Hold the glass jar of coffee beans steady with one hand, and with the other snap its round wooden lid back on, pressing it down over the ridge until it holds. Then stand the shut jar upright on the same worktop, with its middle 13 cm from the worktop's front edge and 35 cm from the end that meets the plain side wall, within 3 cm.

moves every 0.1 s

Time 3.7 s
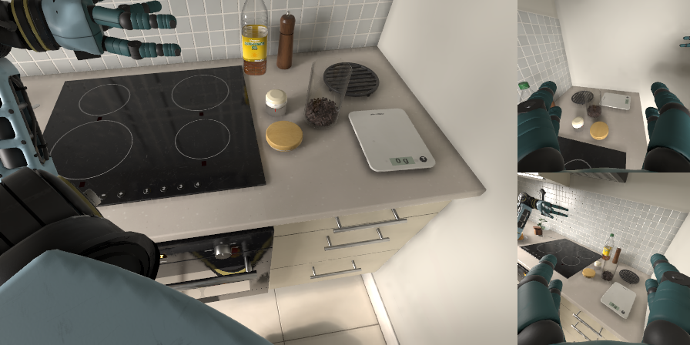C553 R596540289440507580577476559112t519434631i519566631m481566631r481434631e601591201 L462544354592507538538503407112t519566631i519434631m481434631r481566631e417604292

R500500499 L500500499
L503504500499499502500
L508511503496496504500
R499499498 L516520507493493508500
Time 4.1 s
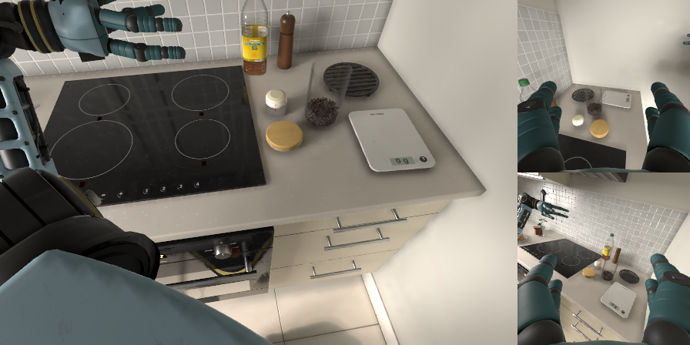C553 R596540290440507580577477559112t519434631i519566631m481566631r481434631e601591201 L464546355591511540540502408112t519566631i519434631m481434631r481566631e417604292

L522529511491491511500
L527535514489489513500
L530540516488488514500
L532542517487487515500
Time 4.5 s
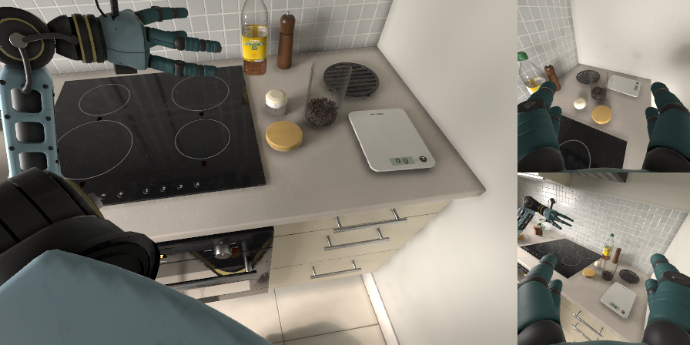C553 R596540289440507580577477559112t519434631i519566631m481566631r481434631e601591201 L473559361583529548551497414112t519566631i519434631m481434631r481566631e414603289

L534545518487487515500
L535547518487487515500
L536549519488487515500
L537550520488487515500
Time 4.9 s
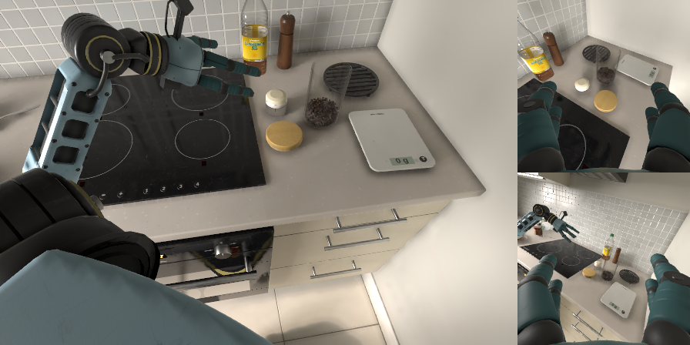C553 R596540289441507580577477559112t519434631i519566631m481566631r481434631e601591201 L485575368568550553564494423112t519566631i519434631m481434631r481566631e409598293

L538551521489488514500e501480536
L538551521490489513500e509483539
L538551521490490512500e519488539
L538551521491490512500e529494538
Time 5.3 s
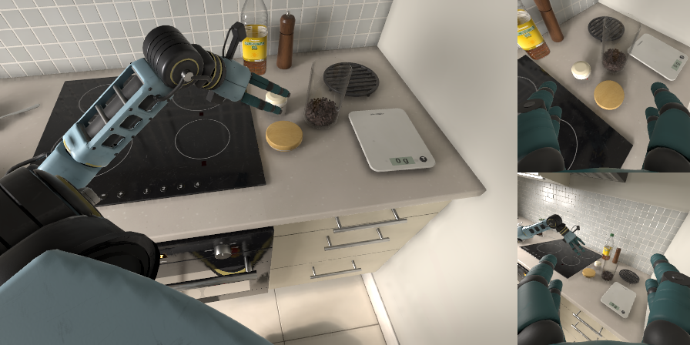C553 R596540289441507580577477559112t519434631i519566631m481566631r481434631e601591201 L498593375553566553574496432112t519566631i519434631m481434631r481566631e411592305

L537551521491491511500e538502532
L536550520492492510500e544509526
L535547519493493508500e547512519
L531540516495494507500
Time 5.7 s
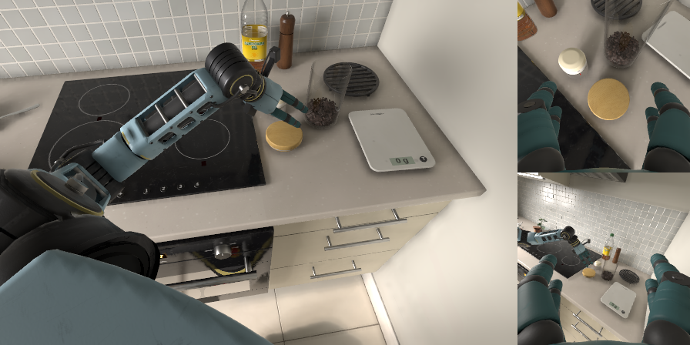C553 R596540289441507580577477559112t519434631i519566631m481566631r481434631e600591201 L509611382539577551580498440112t519566631i519434631m481434631r481566631e425594315

L525531512496495505500
L516520507498497503500
hold
L502503501
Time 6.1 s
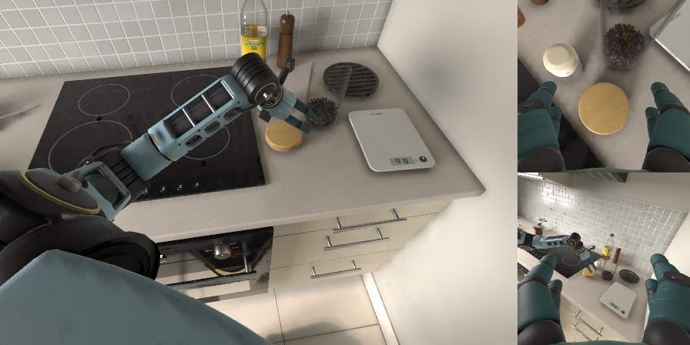C553 R596540289440507580577477559112t519434631i519566631m481566631r481434631e600591201 L515617385535580550582500443112t519566631i519434631m481434631r481566631e434596317

hold
hold
hold
L501510502
L503521504t500499500i500501500m500501500r500499500
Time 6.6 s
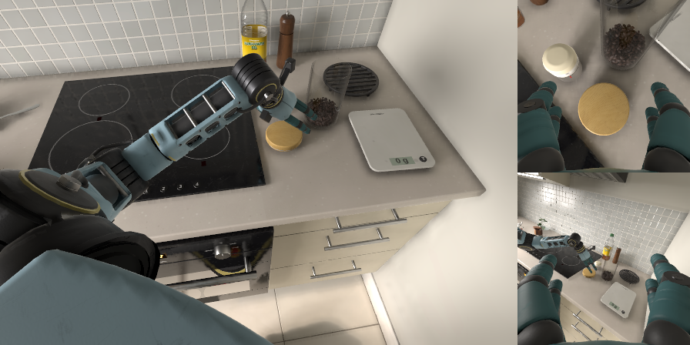C553 R596540289440507580577477559112t519434631i519566631m481566631r481434631e600591201 L515618385535579550582500443112t519566631i519434631m481434631r481566631e434596317

L504529504t500495502i500507503m500507503r500493503
L503530503t500497500i500503500m500503500r500497500
L501528501t500492502i500512503m500512503r500488503
L500524500500500500500t500484503i500525504m500525504r500475504
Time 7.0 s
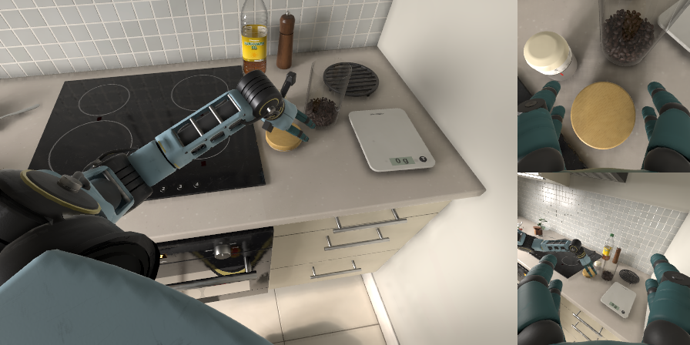C553 R596540289440507580577477559112t519434631i519566631m481566631r481434631e600591201 L516628387535580550582500443105t519561632i519440633m481440633r481560633e436598315

L499516499t500497501i500505501m500505501r500495501
Lt500507498i500490497m500492497r500508497
L499506499t500504497i500491496m500492497r500508497
Lt500494498i500502497
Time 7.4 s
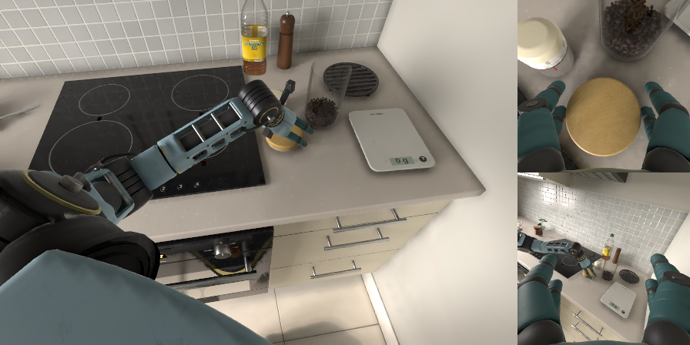C553 R596540289440507580577477559112t519434631i519566631m481566631r481434631e600591201 L516632387535580550582500443101t519559632i519442633m481439632r481561632e436599315

Lt500491499m500498499
Lt500495501i500510501m500516502r500484502
Lt500498499i500502499m500505500r500495500
Lt500500499m500509500r500491500
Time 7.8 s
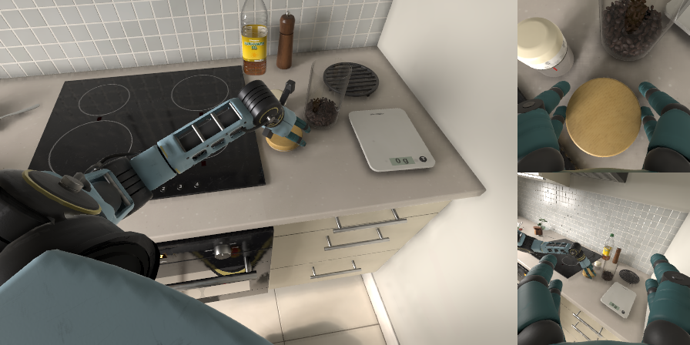C553 R596540289440507580577477559112t519434631i519566631m481566631r481434631e600591201 L516632387535580550582500443084t519551632i519451632m481443632r481556632e436599315

Lt500486500i500521500m500520503r500480503
Lt500472498i500542494m500543500r500458500
Lt500470496i500545490m500549497r500452497
Lt500513500i500482499m500506499r500495499
